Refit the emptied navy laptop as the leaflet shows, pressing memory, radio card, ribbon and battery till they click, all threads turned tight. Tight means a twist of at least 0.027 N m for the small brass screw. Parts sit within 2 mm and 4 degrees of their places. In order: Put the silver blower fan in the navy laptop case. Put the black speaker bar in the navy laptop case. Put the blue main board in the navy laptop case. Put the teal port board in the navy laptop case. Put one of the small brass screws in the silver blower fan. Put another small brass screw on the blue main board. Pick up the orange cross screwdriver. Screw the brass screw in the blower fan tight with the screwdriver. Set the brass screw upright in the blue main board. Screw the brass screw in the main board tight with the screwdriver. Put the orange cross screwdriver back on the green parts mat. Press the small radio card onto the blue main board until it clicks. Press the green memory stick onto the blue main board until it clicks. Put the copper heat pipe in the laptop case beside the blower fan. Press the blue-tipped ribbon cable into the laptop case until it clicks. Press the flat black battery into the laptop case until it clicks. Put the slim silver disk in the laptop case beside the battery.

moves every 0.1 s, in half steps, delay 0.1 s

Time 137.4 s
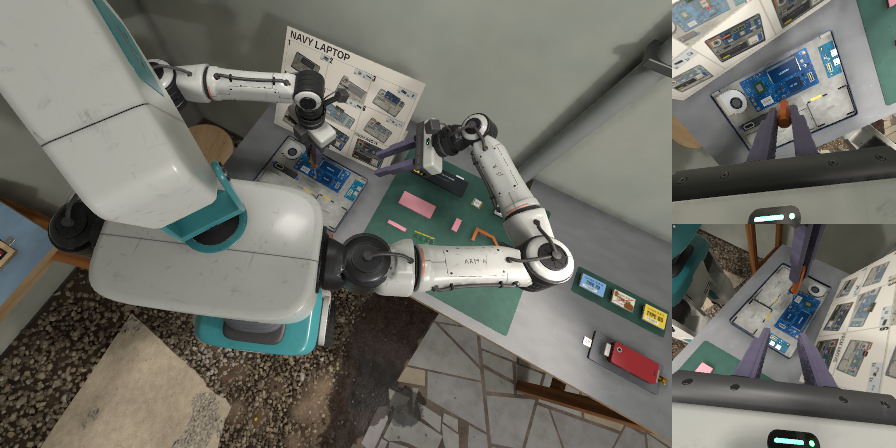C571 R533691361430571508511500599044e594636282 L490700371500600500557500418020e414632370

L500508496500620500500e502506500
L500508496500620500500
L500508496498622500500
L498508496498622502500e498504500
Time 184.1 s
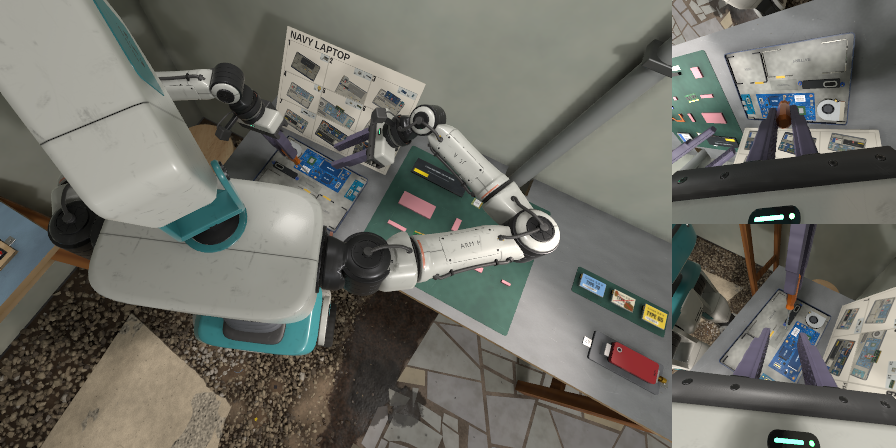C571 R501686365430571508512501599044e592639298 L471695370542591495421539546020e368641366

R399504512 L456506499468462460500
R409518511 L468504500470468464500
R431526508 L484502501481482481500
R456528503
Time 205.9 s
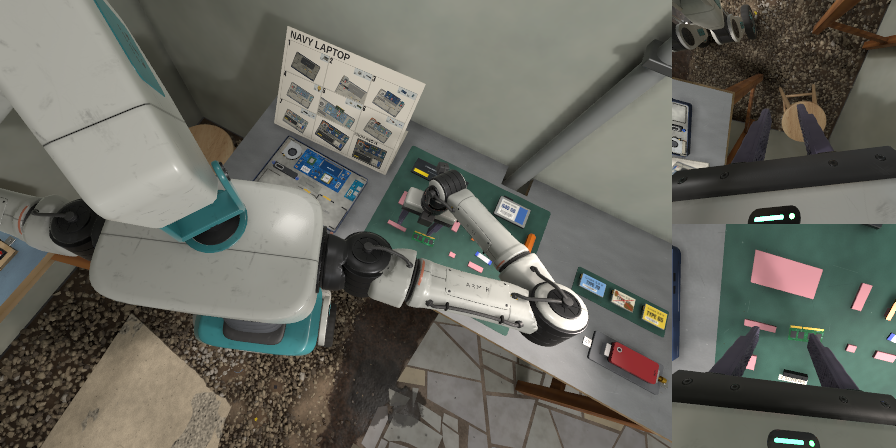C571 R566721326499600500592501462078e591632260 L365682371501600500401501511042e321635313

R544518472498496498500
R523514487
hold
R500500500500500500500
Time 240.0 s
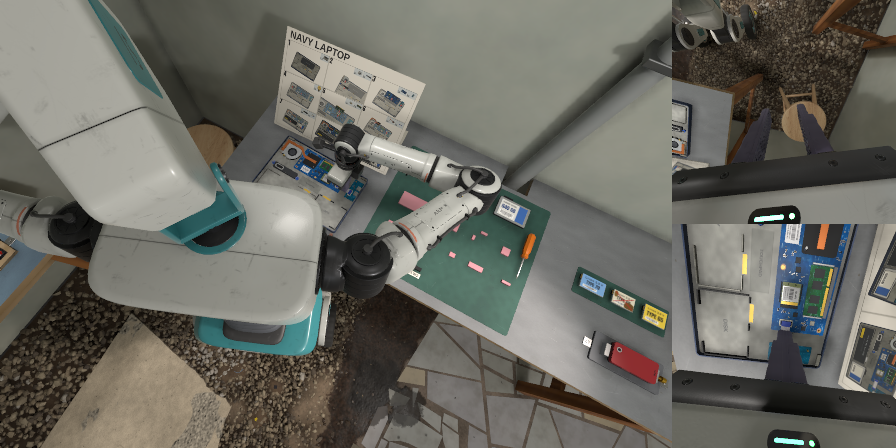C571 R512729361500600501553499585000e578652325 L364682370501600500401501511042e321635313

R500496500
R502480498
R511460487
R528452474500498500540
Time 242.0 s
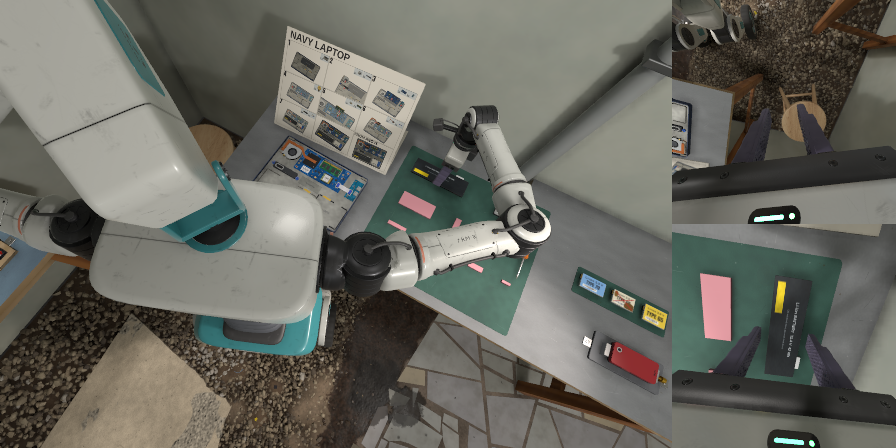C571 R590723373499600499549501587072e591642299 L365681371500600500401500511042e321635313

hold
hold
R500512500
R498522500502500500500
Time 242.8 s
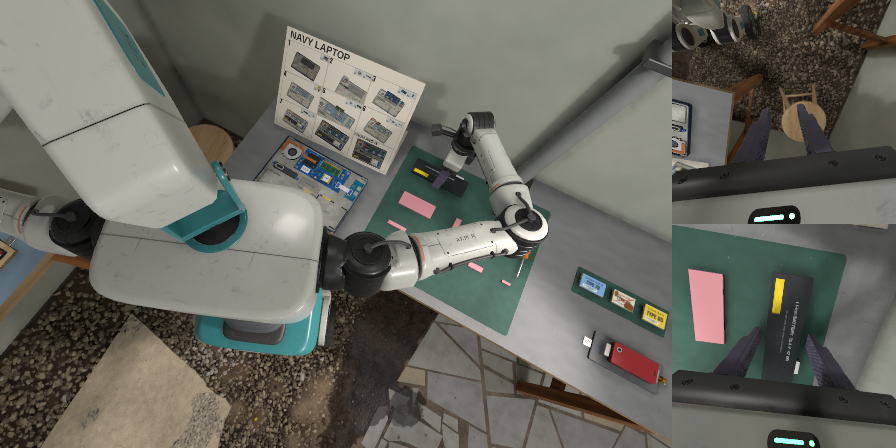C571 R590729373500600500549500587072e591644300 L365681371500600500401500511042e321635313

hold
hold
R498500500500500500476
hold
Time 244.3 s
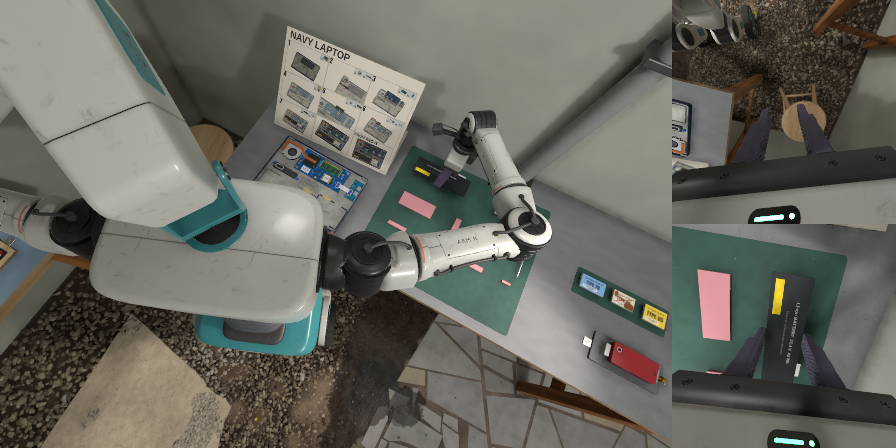C571 R590724370500600501549499587058e592642297 L365682371500600500401500511042e321635313

R475478410
R445494419
R415498441498502500500
R398500466498502500500
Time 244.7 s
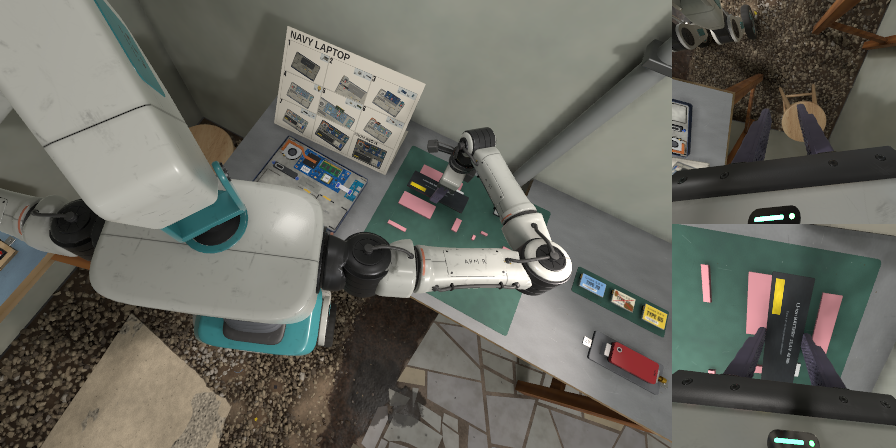C571 R581719354500600501549499587058e594638281 L365681370500600500401500511042e321635313

R391500486
R386500497
R386500503e497512560
R389500510e492510574
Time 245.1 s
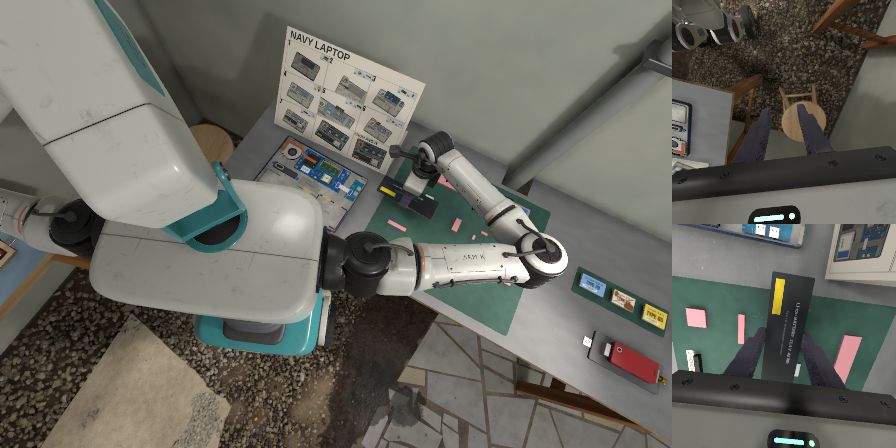C571 R557719351501600501550499587058e594639284 L365681371500600500401500511042e321635313

R389500512500502502500
R389500512
R389498512
R387498512
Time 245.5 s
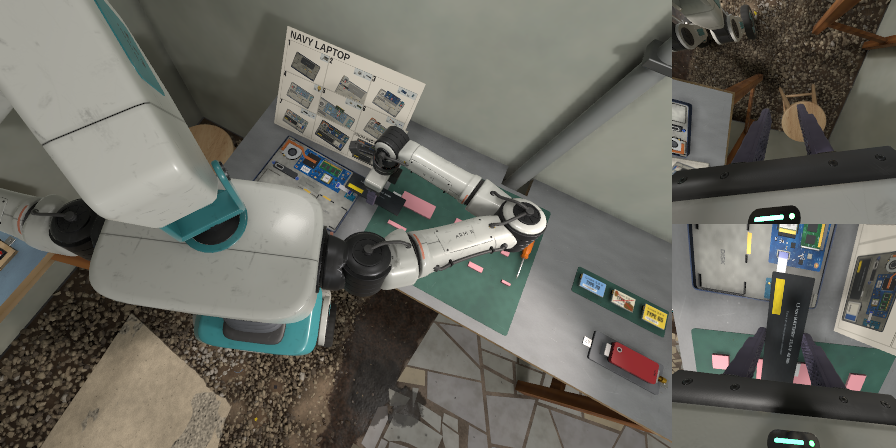C571 R532719353501600500550499586058e590643302 L365681371500600500401500511042e321635313

R387500510
R389500510
R389498512500502502500e431516594
R389498512e425512588
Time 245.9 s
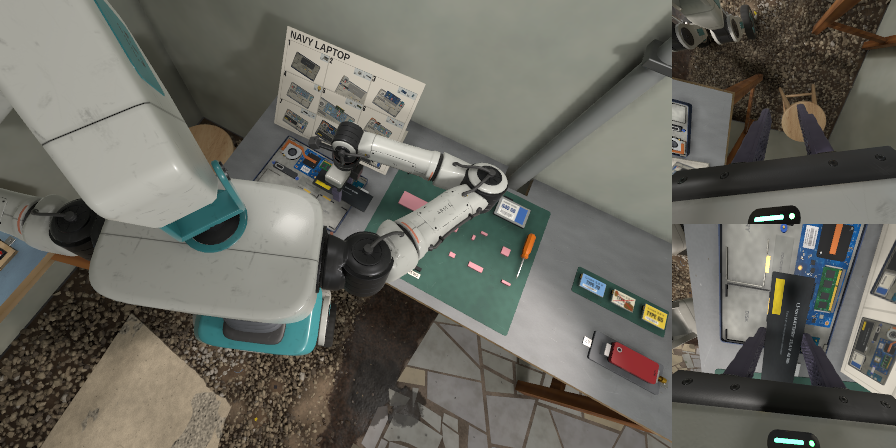C571 R508719355501600500551500586058e579648324 L365681371500600500401500511042e321635313

R389498512
R389498512
R391500512
R397508510
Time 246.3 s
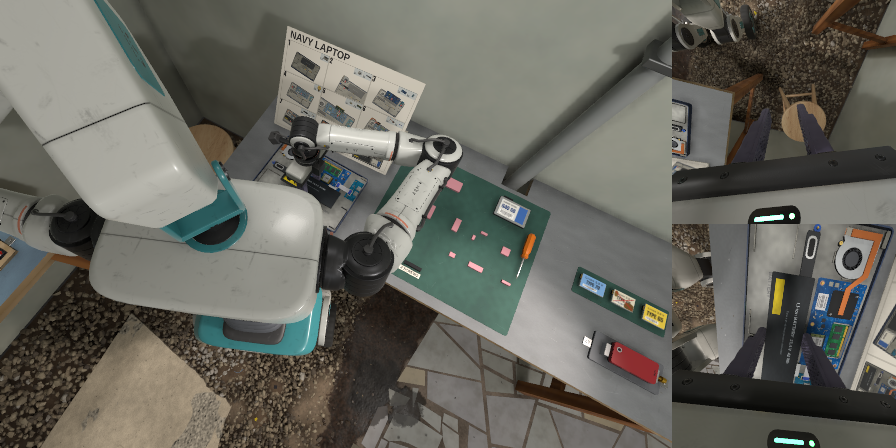C571 R483719358500600500551500586058e560651343 L365681371500600500401500511042e321635313

R411518509
R444528507502502502500
R472534502
R490524501
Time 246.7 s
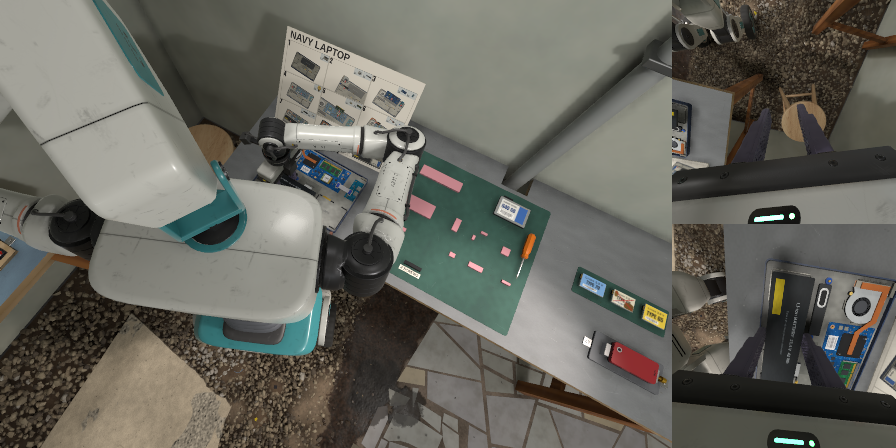C571 R467724359500600500552499585058e542655351 L364682371500600500401500511042e321635313

hold
hold
hold
R502498498492498502500
R502498498484498503500
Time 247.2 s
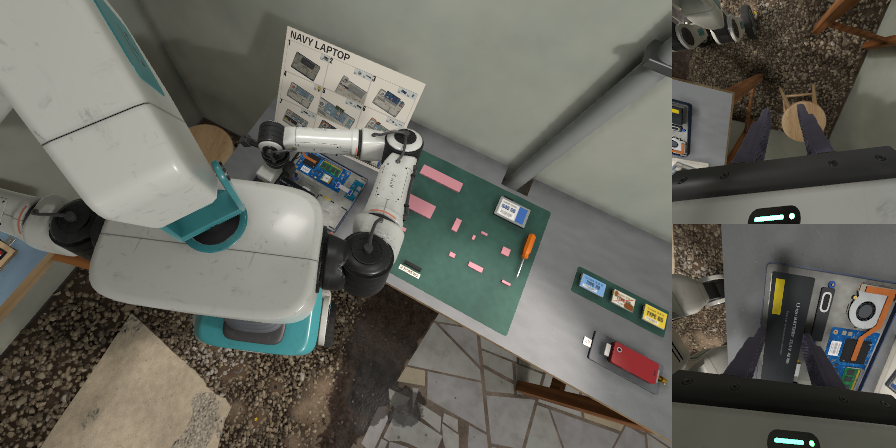C571 R466726360500600501552500585058e541657351 L365681371500600500401500511042e321635313

R502502498488500503500
R502508500
R500508500
R500506500
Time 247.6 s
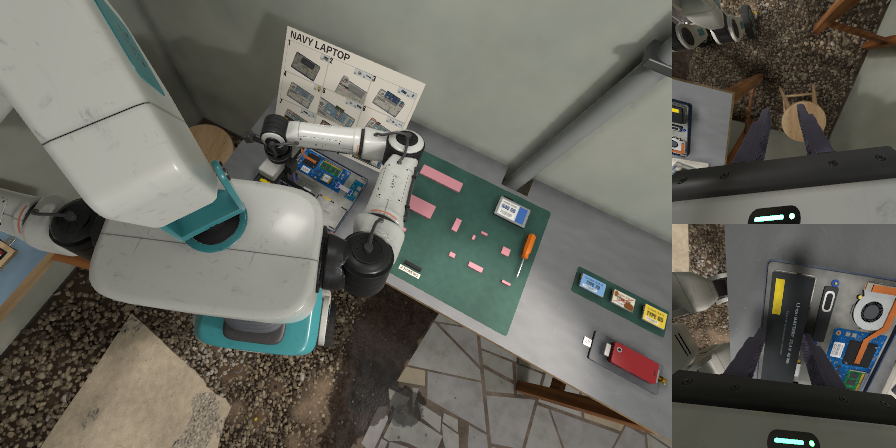C571 R467727359498600493551507586058e542658350 L365681371500600500401500511042e321635313

R498502500
R498500502
R496498502
R498500502
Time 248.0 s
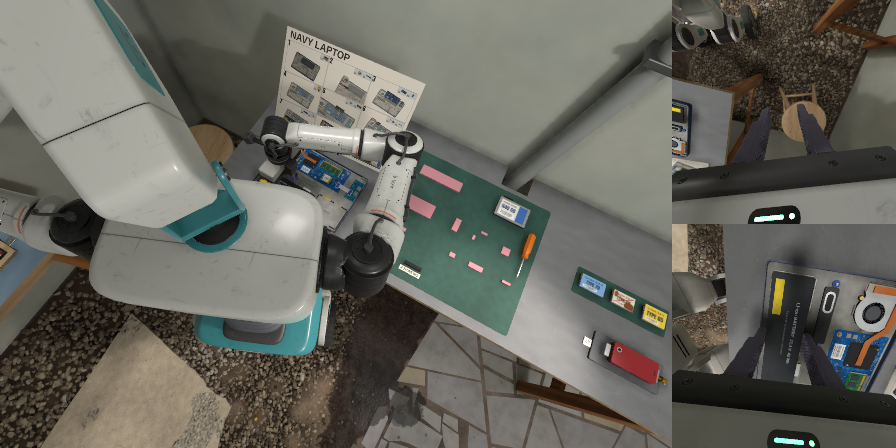C571 R467728359498600493551507586058e542658350 L365681371500600500401500511042e321635313

R498500500502500504500
R498502500
R500500502
R502500504502498502500
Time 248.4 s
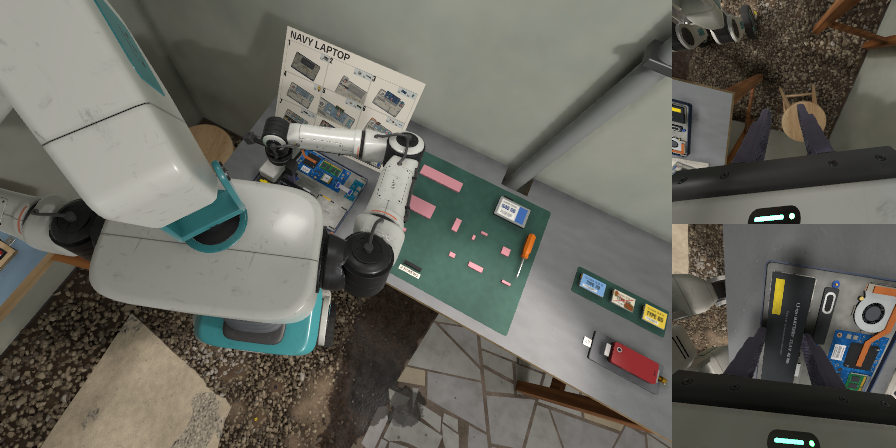C571 R466728360496600494551507585058e543659350 L365681371500600500401500511042e321635313

R502502504
R502502502502500498500
R502502502504500498500
R502502502504500498500
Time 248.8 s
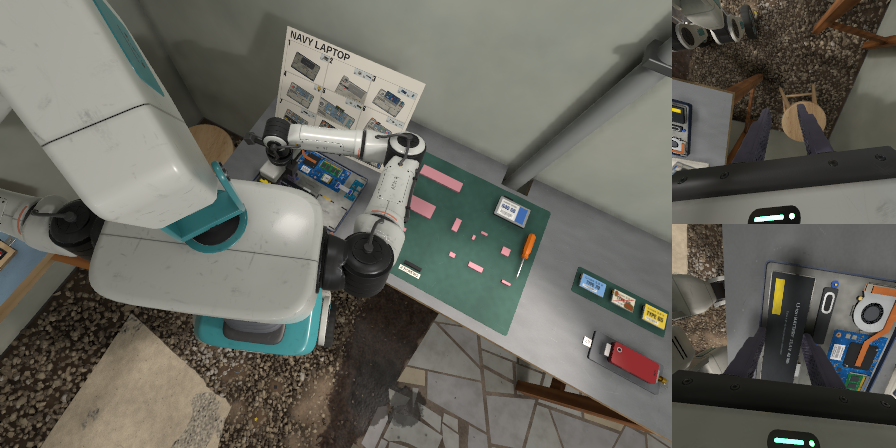C571 R467728360497600495551506586058e543659350 L365681370500600500401500511042e321635313

hold
hold
hold
R502500500500498498510
R502500500500498498504
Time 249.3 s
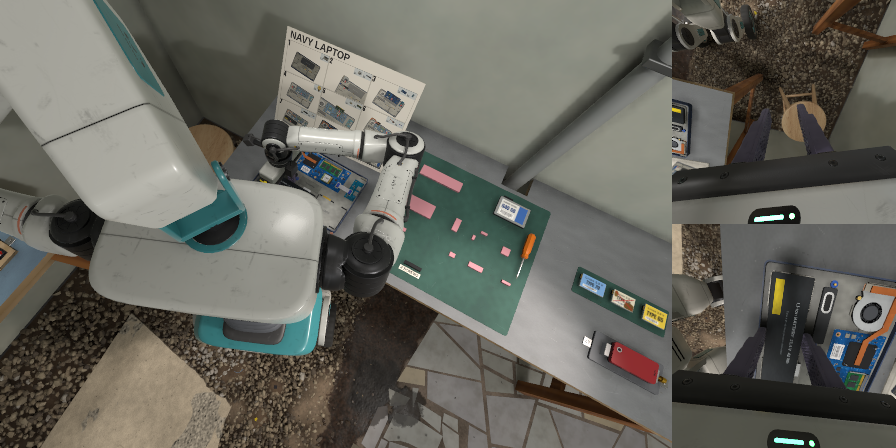C571 R467729360497600497552504586058e543658350 L365681370500600500401500511042e321635313

R502498502
R502492502504500498500
R502486502506500496500
R502490502504500496500
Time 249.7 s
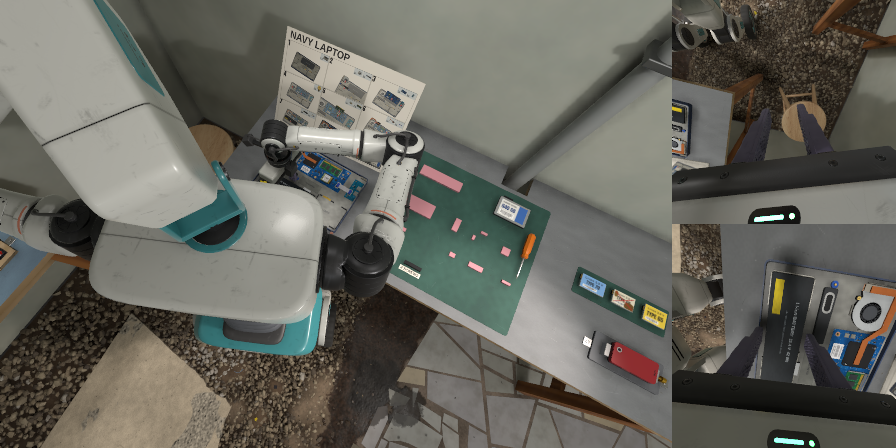C571 R467728360498600498551502586064e542658350 L365681371500600500401500511042e321635313

hold
R500500500
R500500500500500500460
R500500500500500500460
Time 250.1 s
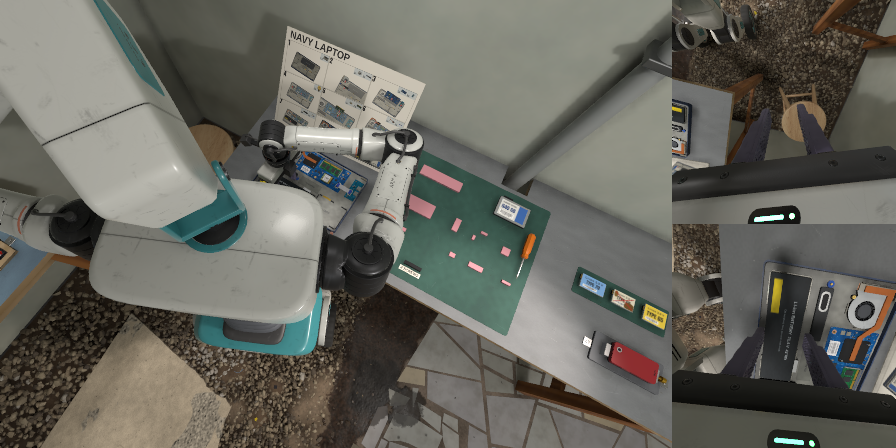C571 R467727360500600500551500586062e542657351 L365681371500600500401500511042e321635313

R500500500500500500460
hold
hold
hold
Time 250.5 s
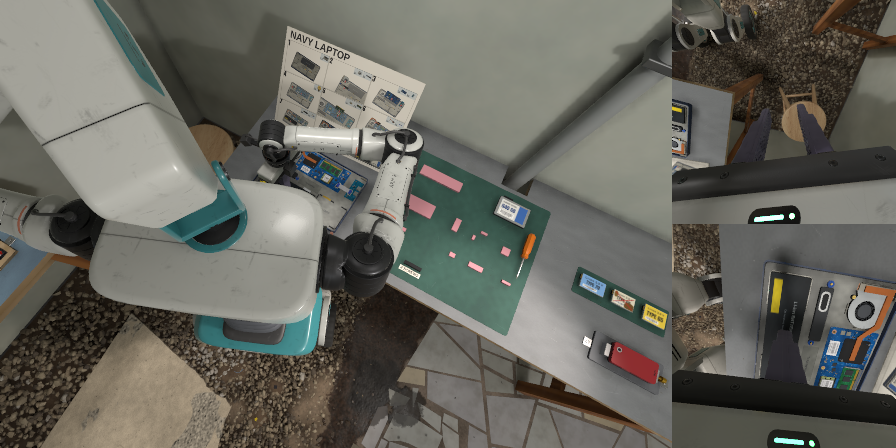C571 R467727360500600500551500586000e542657351 L365681371500600500401500511042e321635313

hold
R498506498
R498512496
R498514496
R498510498
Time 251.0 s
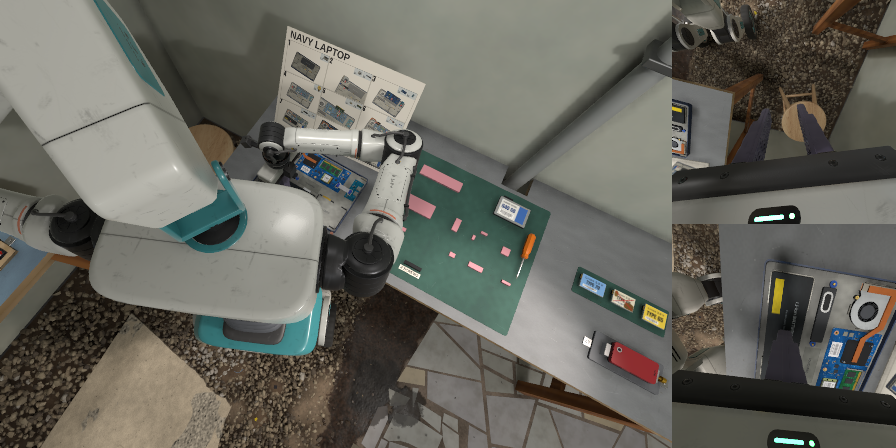C571 R467728360500600500551500586000e541658351 L365681371500600500401500511042e321635313

hold
R500504500
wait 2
R500510500
R500514500
R500518500
R500524500
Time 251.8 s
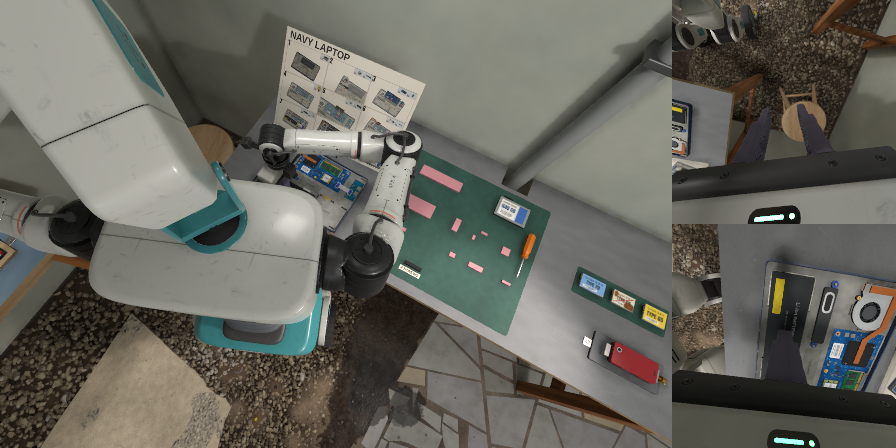C571 R467729360500600500551500586000e541658351 L365681370500600500401500511042e321635313

R500528500
R500532500
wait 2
R500522500
R500510500
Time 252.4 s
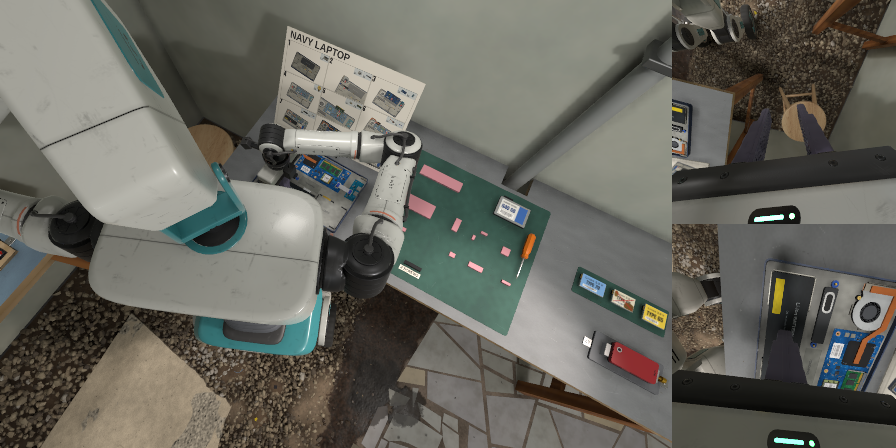C571 R467729360500600500551500586000e541658351 L365681370500600500401500511042e321635313

R500496500
R502482500
R520462497
R546454495500498500540
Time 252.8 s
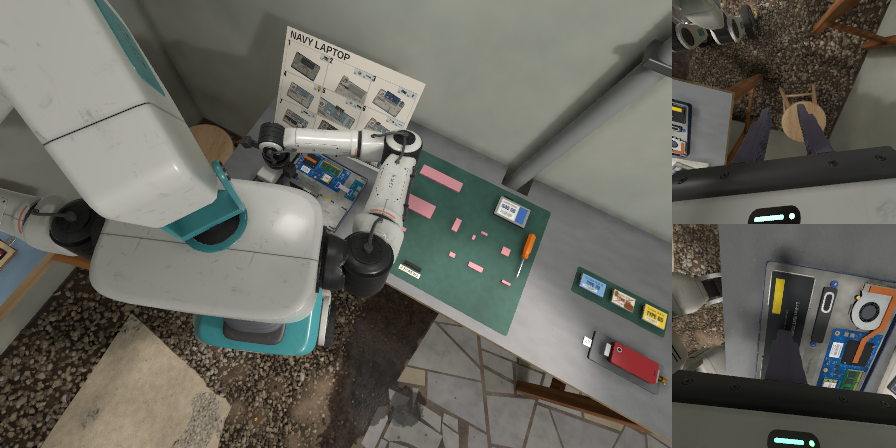C571 R467726360500600500551500586000e543656351 L364682371501600500401500511042e321635313

R577468492500498500540
R599486492500500500540
R609496490500500500540
R611500488498500500540
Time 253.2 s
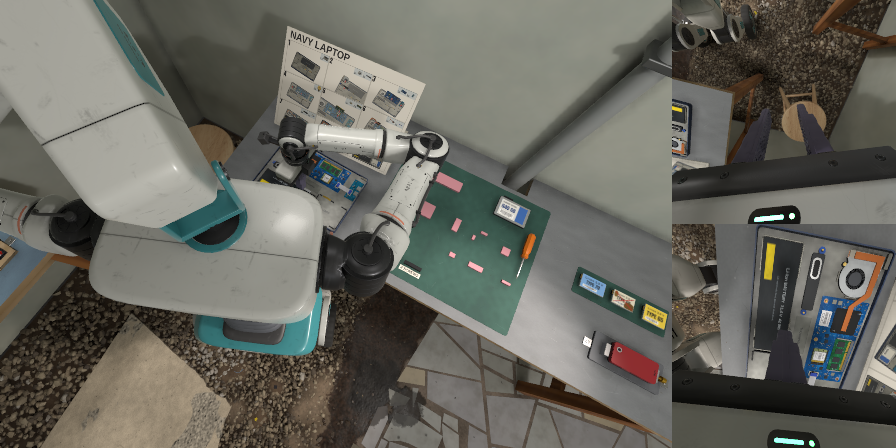C571 R485720358500600501551500586004e562652341 L365681371501600500401501511042e321635313

R611502488498500498540
R609500490500500498540
R609500490500498498529e573476412
R611500488e563470409
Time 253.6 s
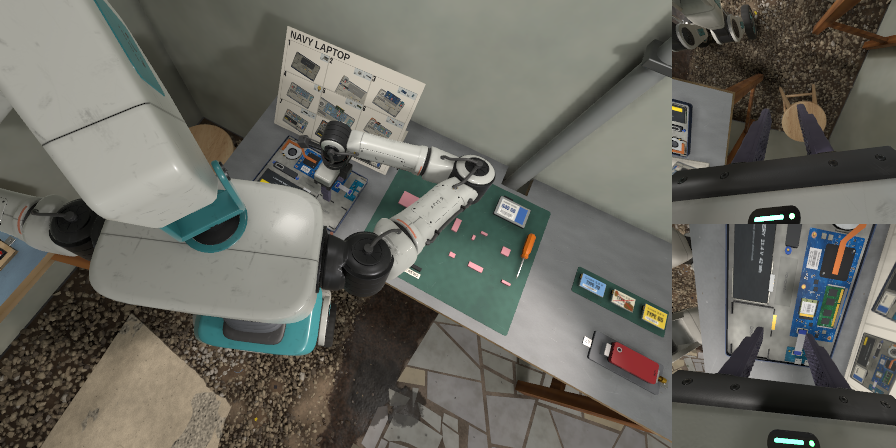C571 R507720356500600501551500586075e576649327 L365681371501600500401501511042e321635313

R611500490
R609500490
R609502490
R611502488
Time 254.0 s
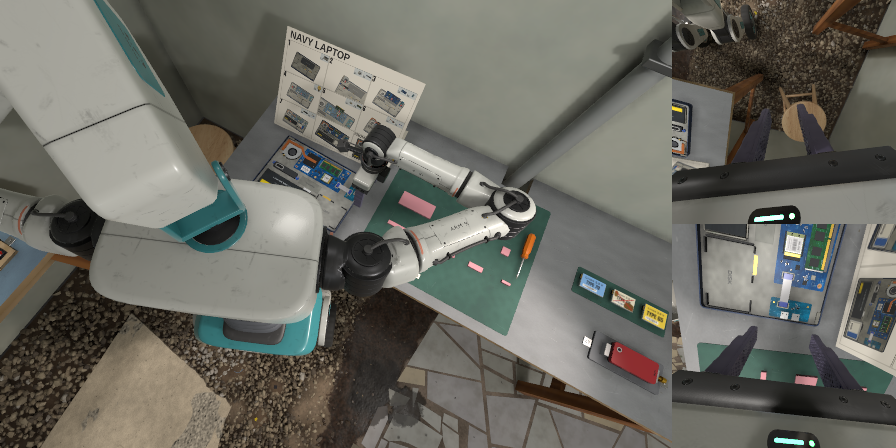C571 R531720354500600500550500587084e589644306 L365681371501600500401501511042e321635313

R611500488
R609500490
R609500490
R611500490500498500500
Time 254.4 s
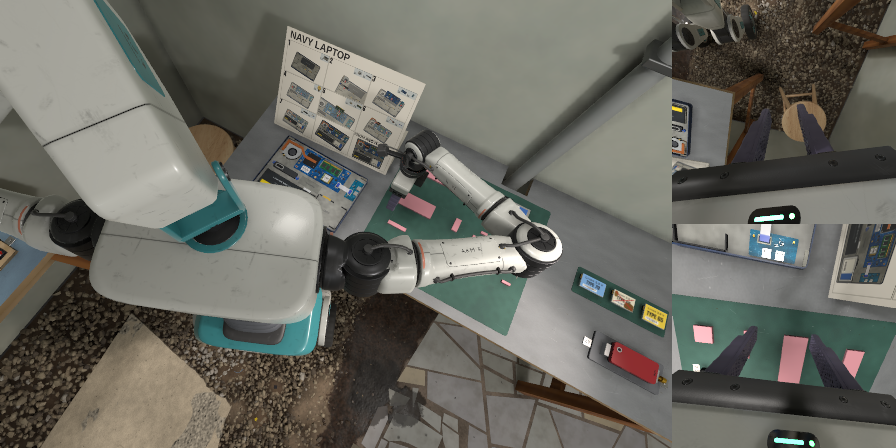C571 R555720351500600500550500587084e593640288 L365681371501600500401501511042e321635313

R611500490
R609502488
R609500490
R611500490
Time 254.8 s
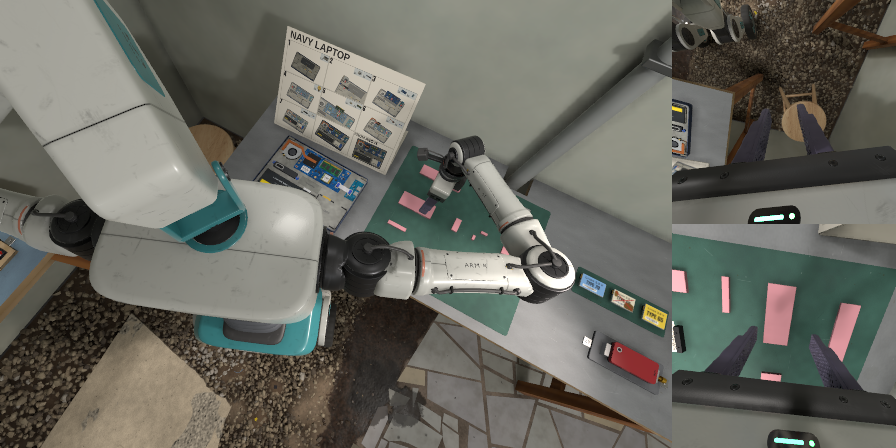C571 R579720349499600500549500587084e594637277 L365681371501600500401501511042e321635313

R611500488
R609500490
R609500490500498498500
R609500490
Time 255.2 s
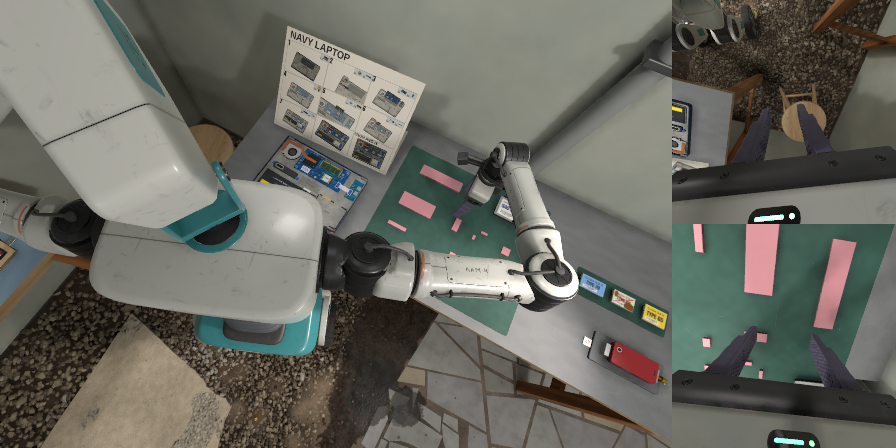C571 R607720347499600500549500587084e593636275 L365681371501600500401501511042e321635313

R611500490
R609502490
R605504490
R599504492e501510552
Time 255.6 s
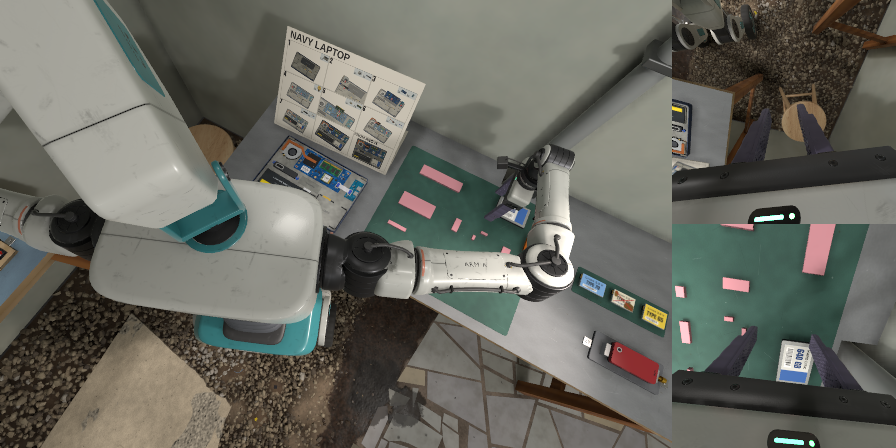C571 R628720344499600500549500587084e594638279 L365681371501600500401501511042e321635313

R579512492
R556516497
R528514498
hold
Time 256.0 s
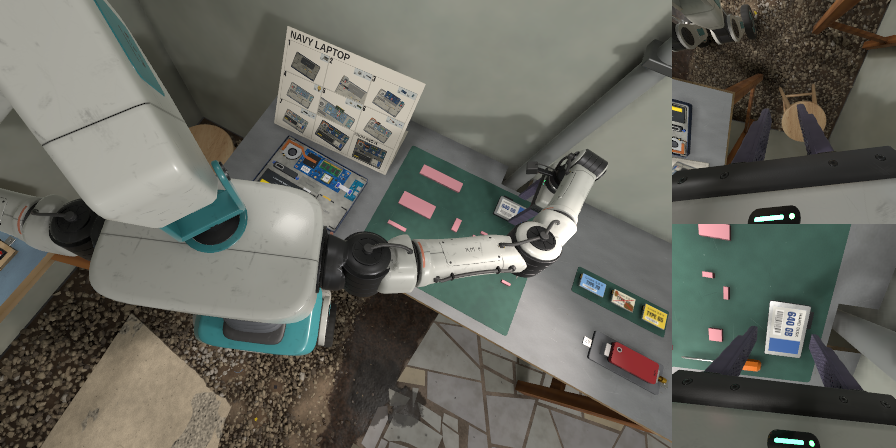C571 R646723343499600500549500587084e593641292 L365681371500600500401500511042e321635313

R502500500
hold
hold
R500512500
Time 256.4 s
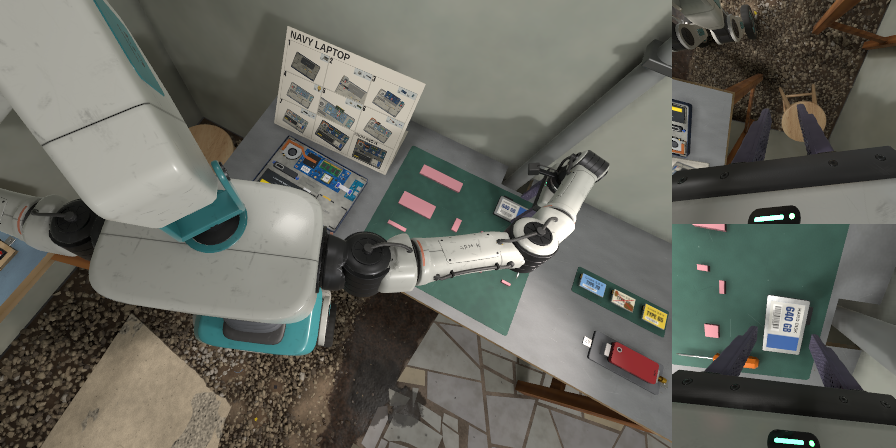C571 R646723343500600500549500587084e593641292 L365681371500600500401500511042e321635313

R502524498
R500526500
R500522500
R500516500
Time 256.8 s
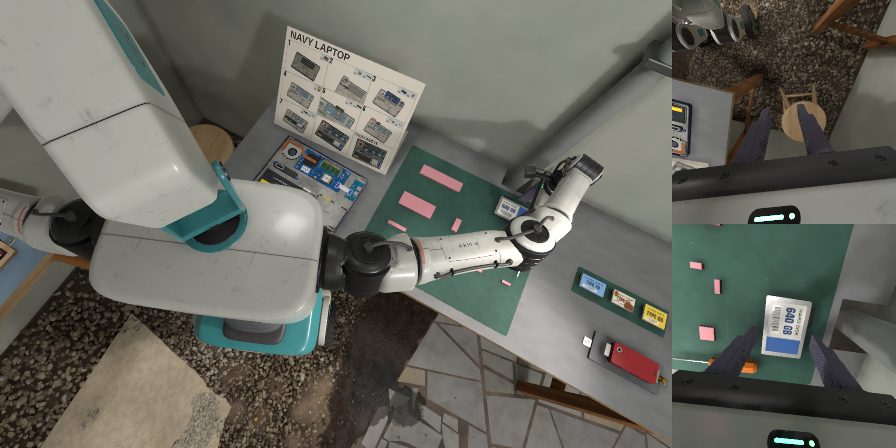C571 R646728343500600500549500587084e592642293 L365681371500600500401500511042e321635313

R500510500
hold
hold
R500500500500498500476
hold
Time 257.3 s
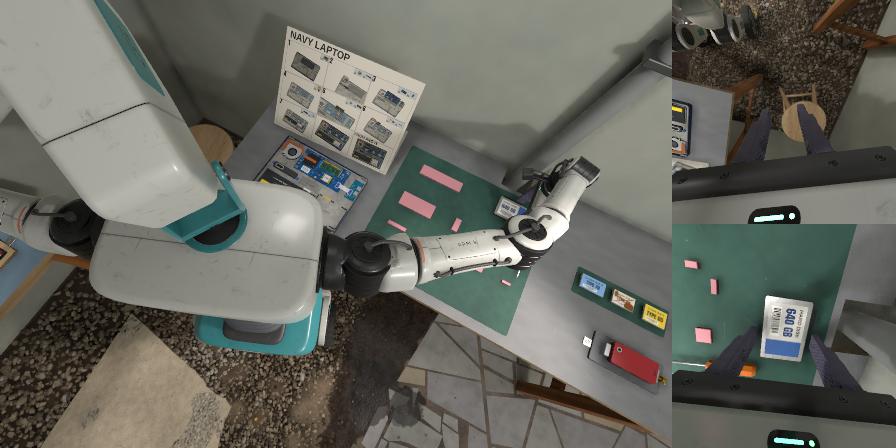C571 R647730343500600500549500587084e592643294 L365681371500600500401500511042e321635313

hold
hold
hold
hold
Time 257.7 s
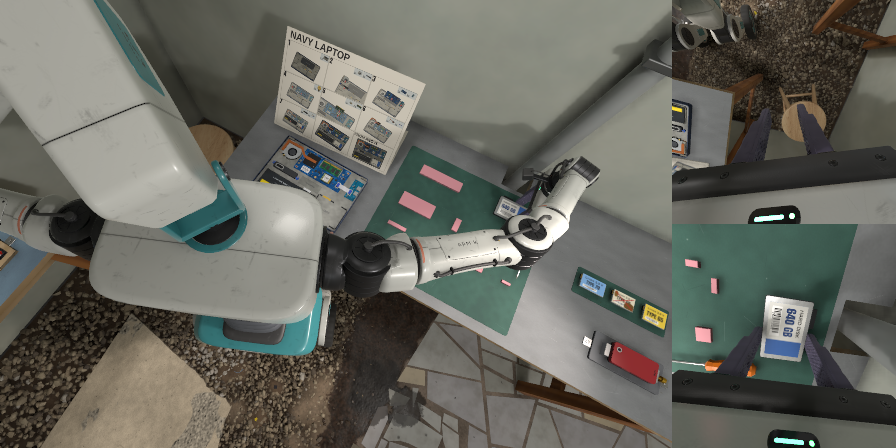C571 R647730343500600500548500588070e592643294 L365681371500600500401500511042e321635313

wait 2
R500492500
R496480500
R484460501
R464448500
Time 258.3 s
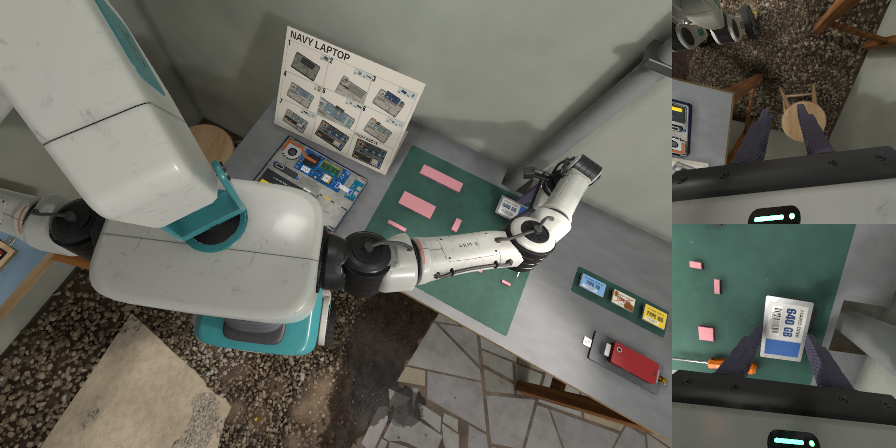C571 R645725343500600500548500588069e593641291 L365681371500600500401500511042e321635313

R434458498500502500500
R406478499
R394492500
R390498500
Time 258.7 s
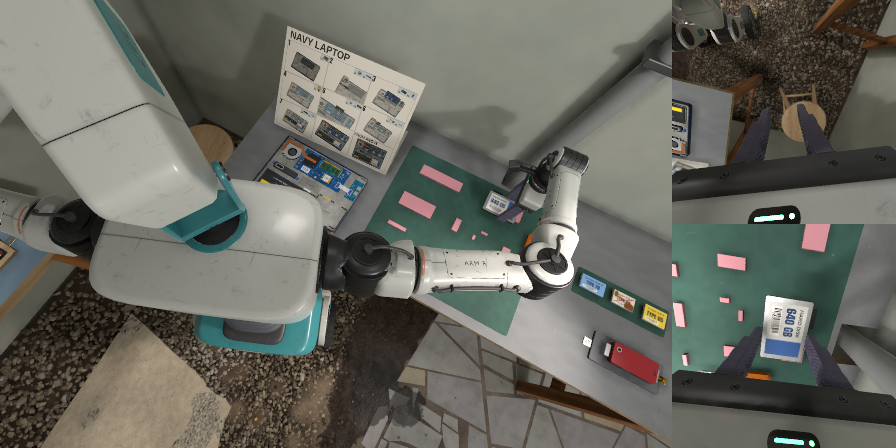C571 R627719342501600500549499587069e594636276 L365681371500600500401500511042e321635313

R390500500
R390502498
R390502500
R390500500
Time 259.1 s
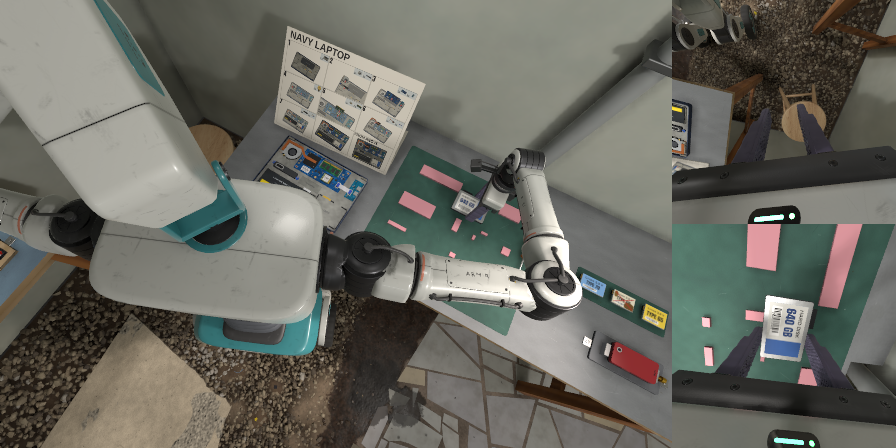C571 R603719342501600500549499587069e593634269 L365681371500600500401500511042e321635313

R392500500500502502500
R392500498
R392500500
R392500500
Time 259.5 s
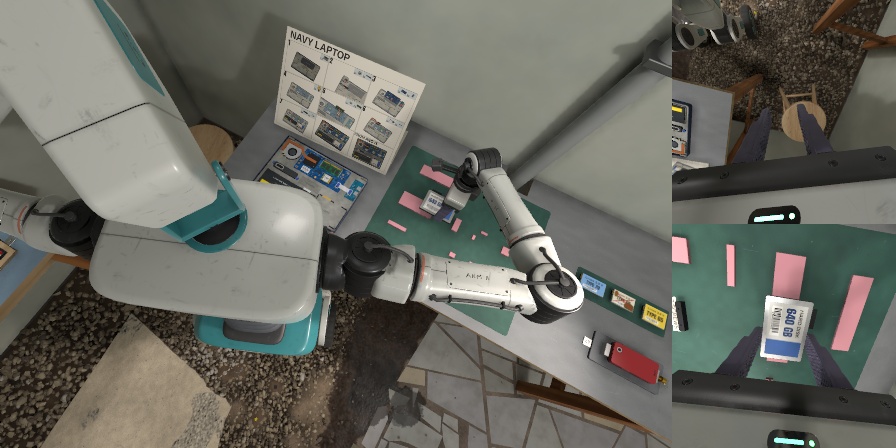C571 R579719342501600501549499587069e593634270 L365681371500600500401500511042e321635313

R392500500
R392500498
R392500498
R394500498
